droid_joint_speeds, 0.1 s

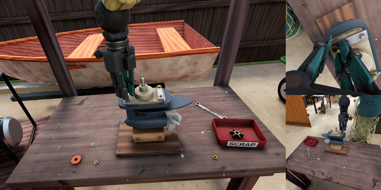R joints 133 27 29 117 -62 -45 -4, 655 -166 268, 0 0 -100, 88 -48 0, 19. Torso joints 702. Base. Camera 236 -330 553, 80 20 -56, 20 -98 -7

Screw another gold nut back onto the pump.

[-0.20, 0.24, 0.30, -0.02, -0.29, -0.29, -1.91, 0.83, 0.003, 0.000, 0.000, 0.00]
